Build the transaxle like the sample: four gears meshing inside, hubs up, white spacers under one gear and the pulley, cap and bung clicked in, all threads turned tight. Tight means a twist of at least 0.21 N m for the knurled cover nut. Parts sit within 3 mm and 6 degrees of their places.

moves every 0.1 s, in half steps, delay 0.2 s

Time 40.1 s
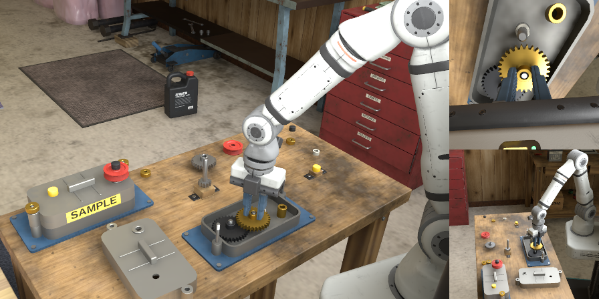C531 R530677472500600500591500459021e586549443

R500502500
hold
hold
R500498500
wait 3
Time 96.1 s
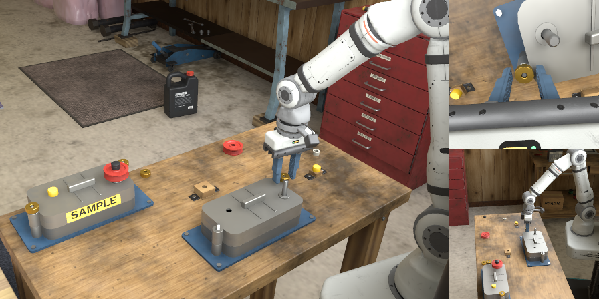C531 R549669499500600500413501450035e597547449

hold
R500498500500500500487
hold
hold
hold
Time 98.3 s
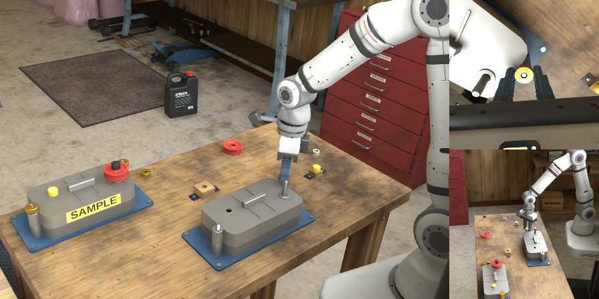C531 R549669499500600500528500596027e597547449

R499500502501618498500
R499500502501618498500
R499500502500618500500
R499500502502618501500
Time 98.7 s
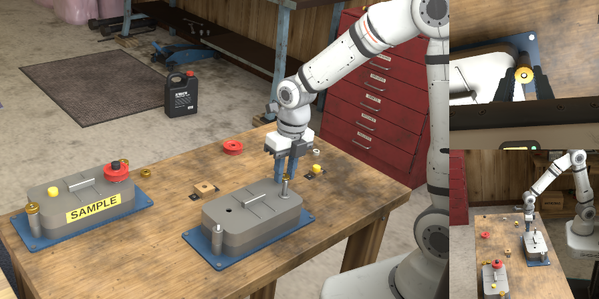C531 R549669499500600500590500544027e597547449

R501500503502616501500
R501500503500616500500
R501500503500618500500
R501500503500618500500
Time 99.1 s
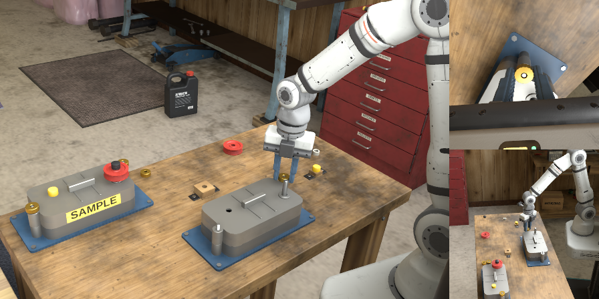C531 R549669499500600500593500463027e597547449

R501500503501618498500
R502500501501618498500
R502500501500618500500
R502500501502618501500
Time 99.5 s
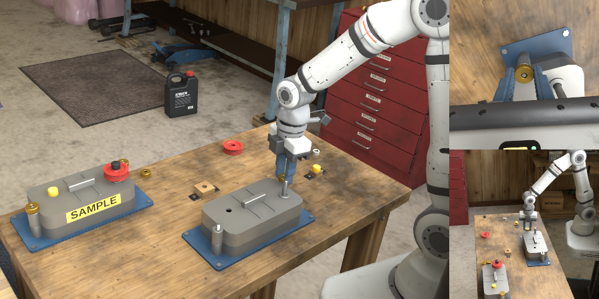C531 R549669499500600500535500406027e597547449

R502500501500618500500
R502500501501594498500
R502500501501548498500
R502500501500514500500
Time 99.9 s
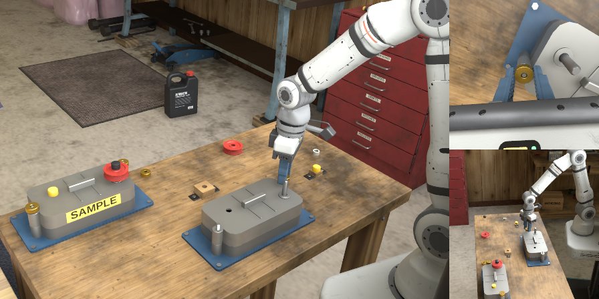C531 R549669499500600500455500411027e597547449

hold
hold
R502500501500498500510
R502500501500498500508
hold
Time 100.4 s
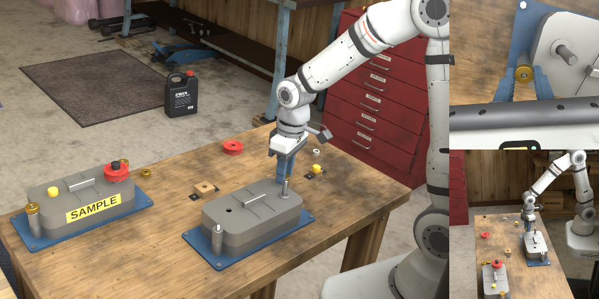C531 R549669499500600500444500417027e597547449

hold
hold
hold
R500500500500476500500
R500500500500432500500
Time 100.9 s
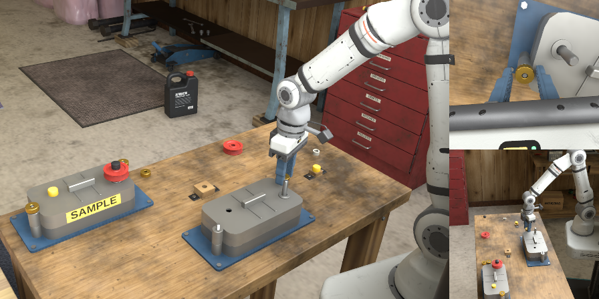C531 R549669499500600500445500417035e597547449

R500500500500396500500
R500500500500384500500
R500500500500382500500
R500500500500382500500
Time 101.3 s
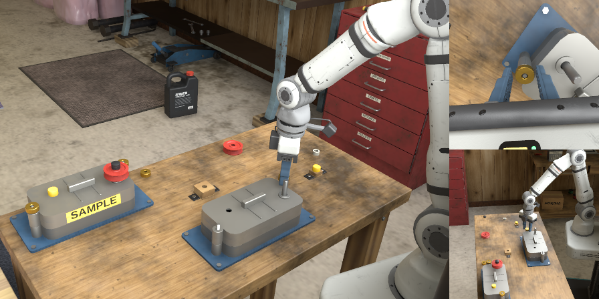C531 R549669499500600500493500400035e597547449

R500500500500382500500
R500498500500382500500
R500498500500382500500
R501500498500382500500
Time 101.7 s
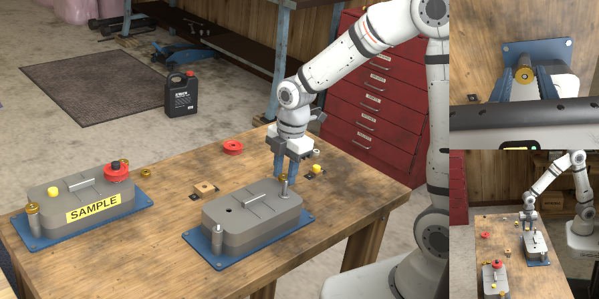C531 R549669499500600500569500428035e597547449

R501500498500382500500
R500500500500382500500
R500500500500382500500
R500500500498384499500
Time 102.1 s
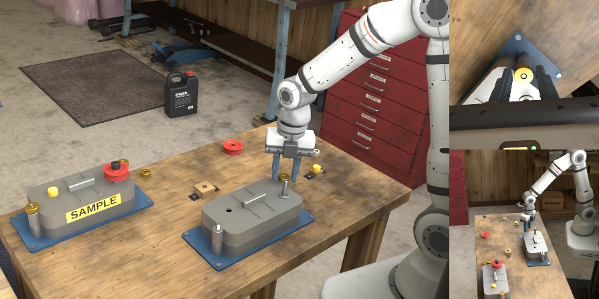C531 R549669499500600501600500503035e597547449

R500500500500384500500
R500500500500382500500
R500500500500382500500
R500500500500382500500
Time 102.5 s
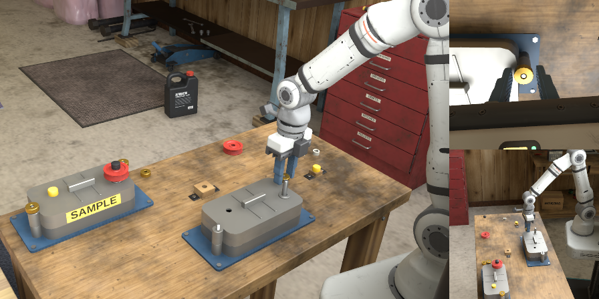C531 R549669499500600500565500576035e597547449

R500500500500382500500
R501498498500382500500
R500498500500382500500
R500500500500382500500
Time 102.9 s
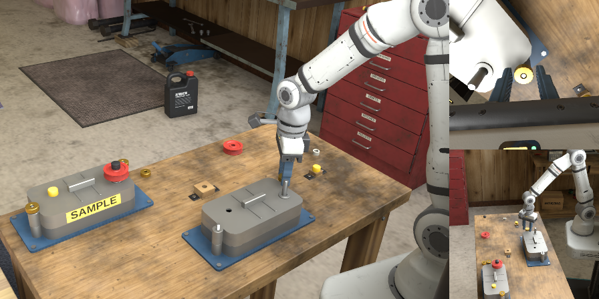C531 R549669499500600500487500599035e597547449

R500500500500382500500
R500500500500382500500
R500500500500382500500
R500500500500384500500
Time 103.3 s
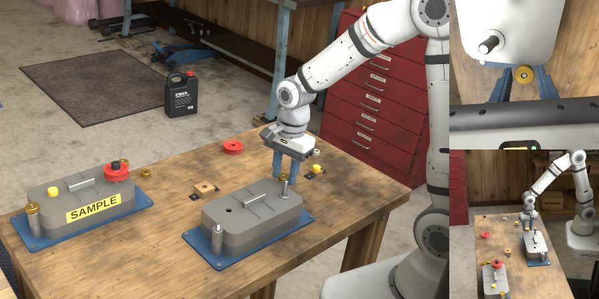C531 R549669499500600500418501557035e597547449

R500500500500384500500
R500498500500382500500
R500498500500406500500
R500500500499452502500
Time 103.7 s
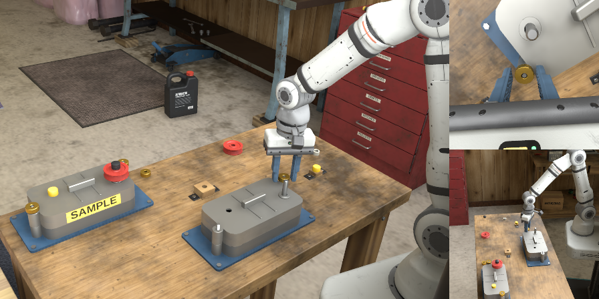C531 R549669499501600500402501478035e597547449

R500500500499486502500
hold
hold
R500500500500502500465
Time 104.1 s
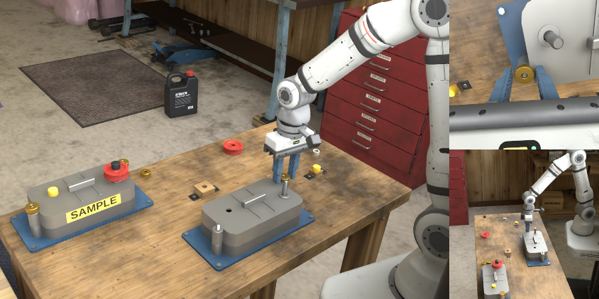C531 R549669499500600500415500448035e597547449

hold
hold
hold
hold
hold
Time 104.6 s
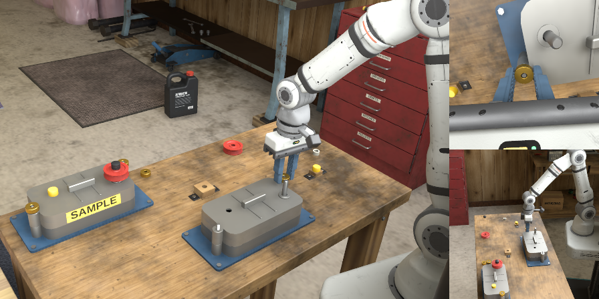C531 R549669499500600500414500448026e597547449

R502500501500522500500
R502500501501562498500
R502500501501594498500
R502500501501606498500
R502500501501606498500
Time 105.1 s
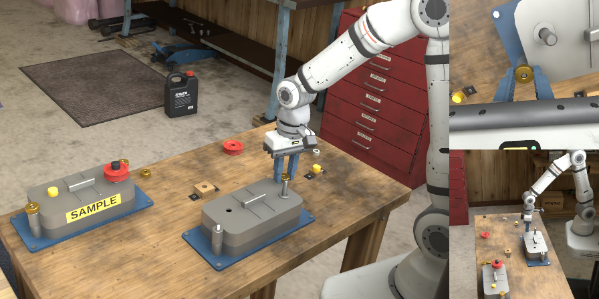C531 R549669499500600500406500465026e597547449

R502500501501606498500
R502500501501606498500
R500500500501606498500
R500500500501606498500
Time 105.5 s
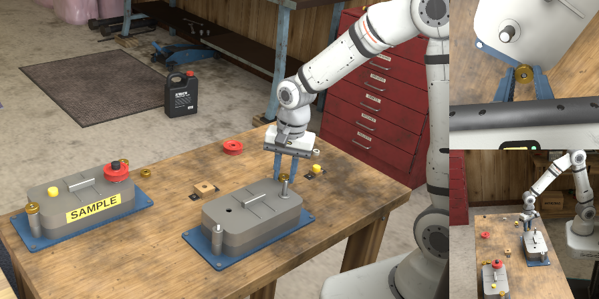C531 R549669499500600500408500539026e597547449

R500500500500606500500
R500500500500606500500
R500500500500608500500
R500500500500608500500
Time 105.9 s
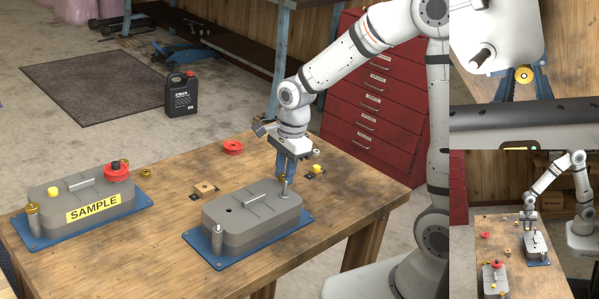C531 R549669499500600500459500591026e597547449

R500500500500606500500
R500500500500606500500
R500500500500606500500
R500500500500606500500
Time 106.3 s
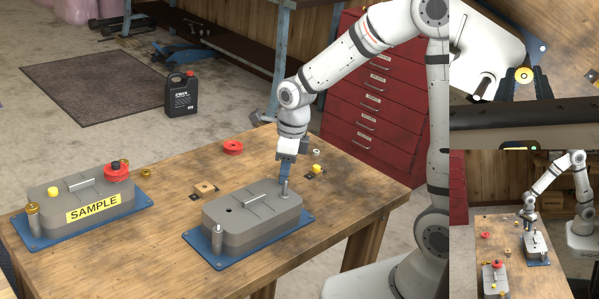C531 R549669499500600500533500594026e597547449

R500500500500606500500
R500500500500592500500
R500500500500562500500
R500500500500538500500
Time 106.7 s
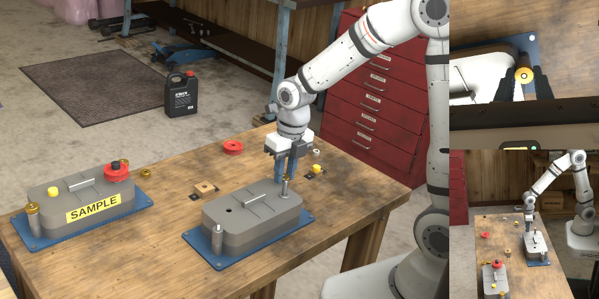C531 R549669499500600500589500546026e597547449

R500500500500530500500
R500500500500530500500
R500500500500530500500
R500500500500530500500
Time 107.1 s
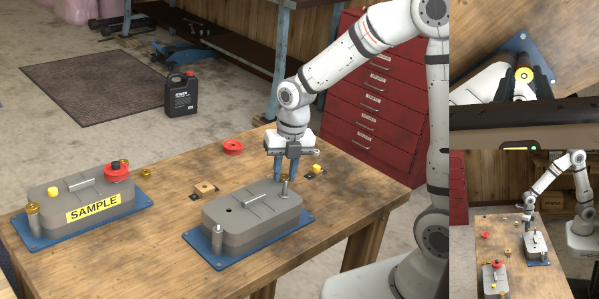C531 R549669499500600500599500513026e597547449

R500500500500530500500
R500500500500526500500
R500500500500494500500
hold
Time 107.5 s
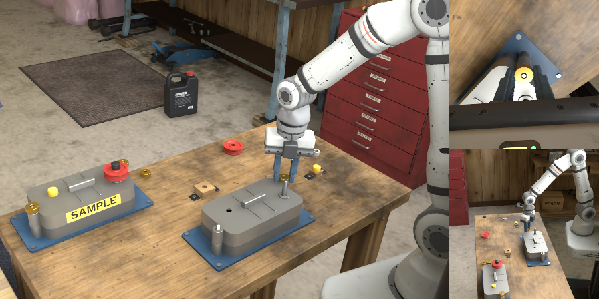C531 R549669499500600500600500493026e597547449

hold
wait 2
R500500500500498500523
hold
hold
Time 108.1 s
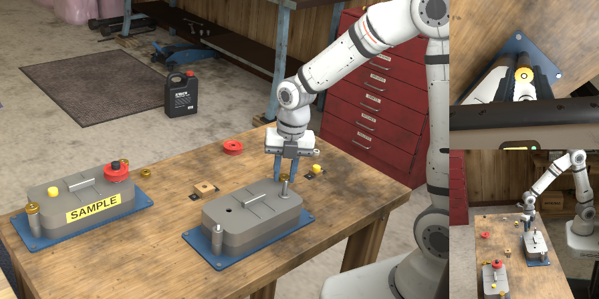C531 R549669499500600500600500494026e597547449

hold
hold
hold
R500496500
